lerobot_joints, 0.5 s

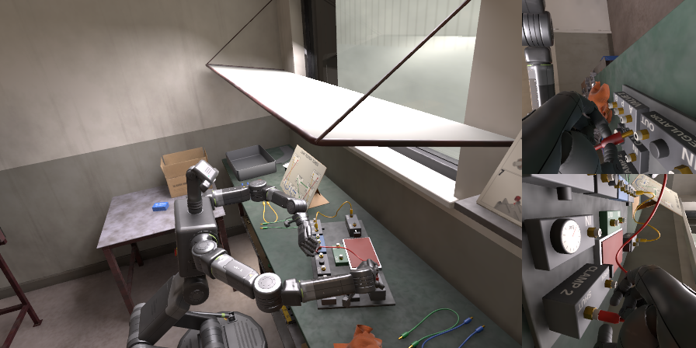R joints 100 62 -89 51 141 -65 -131, 656 -474 92, 73 2 -68, -3 100 0, 14, tips 17 26 106, 17 67 107, 6 44 74, -10 40 68, -22 39 59. L joints 100 -3 -84 71 110 -42 -88, 511 -266 113, 51 -52 -68, 71 70 0, 1, tips 18 -34 106, 19 -56 107, 7 -45 62, -10 -43 55, -22 -42 50. Torso joints 178. Base. Camera 98 -1286 1025, 19 89 -42, 96 -27 -13
{"right_j1.pos": 100.4, "right_j2.pos": 61.6, "right_j3.pos": -89.0, "right_j4.pos": 50.6, "right_j5.pos": 141.3, "right_j6.pos": -64.9, "right_j7.pos": -130.9, "right_grip.pos": 15, "right_thumb_x.pos": 17.3, "right_thumb_y.pos": 26.3, "right_thumb_z.pos": 106.4, "right_index_x.pos": 17.2, "right_index_y.pos": 67.4, "right_index_z.pos": 107.3, "right_middle_x.pos": 6.5, "right_middle_y.pos": 43.9, "right_middle_z.pos": 74.4, "right_ring_x.pos": -10.0, "right_ring_y.pos": 40.4, "right_ring_z.pos": 67.9, "right_little_x.pos": -21.6, "right_little_y.pos": 39.3, "right_little_z.pos": 59.2, "left_j1.pos": 99.5, "left_j2.pos": -2.6, "left_j3.pos": -84.0, "left_j4.pos": 70.9, "left_j5.pos": 110.3, "left_j6.pos": -41.8, "left_j7.pos": -87.6, "left_grip.pos": 1, "left_thumb_x.pos": 18.1, "left_thumb_y.pos": -34.3, "left_thumb_z.pos": 105.9, "left_index_x.pos": 19.0, "left_index_y.pos": -55.9, "left_index_z.pos": 107.5, "left_middle_x.pos": 6.7, "left_middle_y.pos": -44.9, "left_middle_z.pos": 62.0, "left_ring_x.pos": -10.0, "left_ring_y.pos": -43.4, "left_ring_z.pos": 55.2, "left_little_x.pos": -21.8, "left_little_y.pos": -42.2, "left_little_z.pos": 50.2, "t1.pos": 178.5, "forward.pos": 0.0, "left.pos": 0.0, "turn_left.pos": 0.0}

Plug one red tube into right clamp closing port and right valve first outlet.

{"right_j1.pos": 107.8, "right_j2.pos": 72.8, "right_j3.pos": -89.1, "right_j4.pos": 62.7, "right_j5.pos": 136.8, "right_j6.pos": -69.8, "right_j7.pos": -120.9, "right_grip.pos": 15, "right_thumb_x.pos": 17.1, "right_thumb_y.pos": 26.4, "right_thumb_z.pos": 105.9, "right_index_x.pos": 16.7, "right_index_y.pos": 67.2, "right_index_z.pos": 107.2, "right_middle_x.pos": 6.5, "right_middle_y.pos": 43.9, "right_middle_z.pos": 74.6, "right_ring_x.pos": -9.5, "right_ring_y.pos": 40.5, "right_ring_z.pos": 65.8, "right_little_x.pos": -21.6, "right_little_y.pos": 39.4, "right_little_z.pos": 59.2, "left_j1.pos": 106.9, "left_j2.pos": 1.2, "left_j3.pos": -84.6, "left_j4.pos": 69.1, "left_j5.pos": 112.7, "left_j6.pos": -42.9, "left_j7.pos": -81.9, "left_grip.pos": 1, "left_thumb_x.pos": 19.0, "left_thumb_y.pos": -43.4, "left_thumb_z.pos": 101.1, "left_index_x.pos": 20.6, "left_index_y.pos": -47.0, "left_index_z.pos": 101.8, "left_middle_x.pos": 6.8, "left_middle_y.pos": -45.5, "left_middle_z.pos": 61.3, "left_ring_x.pos": -10.2, "left_ring_y.pos": -43.6, "left_ring_z.pos": 55.0, "left_little_x.pos": -21.3, "left_little_y.pos": -41.3, "left_little_z.pos": 50.9, "t1.pos": 179.5, "forward.pos": 0.1, "left.pos": -0.2, "turn_left.pos": 0.0}
